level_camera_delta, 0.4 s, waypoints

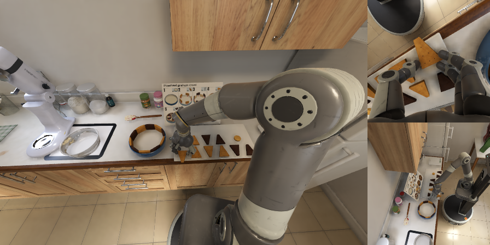R -2 659 383, 0 100 1, -86 0 52, 38, tips 0 -32 176, 30 30 178, 0 29 178, -30 114 166. Base. Head 11 47. Camera 695, 0 73 68, 100 0 0

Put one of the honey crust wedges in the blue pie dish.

R502500482499505500496t500503499i500498499m500499500r500503498 B500500500 E500500
